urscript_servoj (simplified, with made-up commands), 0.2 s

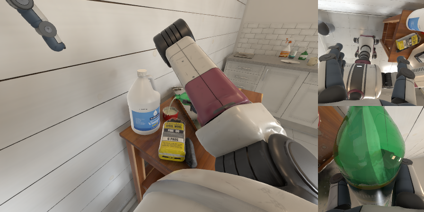R joints 126 27 -51 126 -5 85 45, 375 -706 99, 65 -73 -19, -5 -29 96, 32, tips 0 -26 143, 23 23 145, 0 24 145, -23 25 145. L joints 159 -2 72 66 -26 -102 154, 384 -68 444, 0 0 -100, 0 -100 0, 126, tips 0 76 145, 23 -74 147, 0 -74 147, -23 -74 147. Torso joints 202. Camera 133 -71 464, 52 -66 -54, -79 -61 0
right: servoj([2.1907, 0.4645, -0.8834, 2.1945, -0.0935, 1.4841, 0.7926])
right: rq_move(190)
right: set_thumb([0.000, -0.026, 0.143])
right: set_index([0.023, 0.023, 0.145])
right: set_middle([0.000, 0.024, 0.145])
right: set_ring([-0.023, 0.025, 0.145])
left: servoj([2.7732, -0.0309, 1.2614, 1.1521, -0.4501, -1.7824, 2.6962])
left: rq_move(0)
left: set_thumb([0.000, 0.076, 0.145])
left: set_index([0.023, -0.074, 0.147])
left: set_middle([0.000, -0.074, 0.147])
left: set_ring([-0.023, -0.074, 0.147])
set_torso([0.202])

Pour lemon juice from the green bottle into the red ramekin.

right: servoj([2.2441, 0.4690, -0.8700, 2.2119, -0.1201, 1.4713, 0.8453])
right: rq_move(220)
right: set_thumb([0.000, -0.003, 0.135])
right: set_index([0.023, 0.014, 0.143])
right: set_middle([0.000, 0.014, 0.143])
right: set_ring([-0.023, 0.012, 0.142])
left: servoj([2.7745, -0.0253, 1.2614, 1.1595, -0.4500, -1.7797, 2.6969])
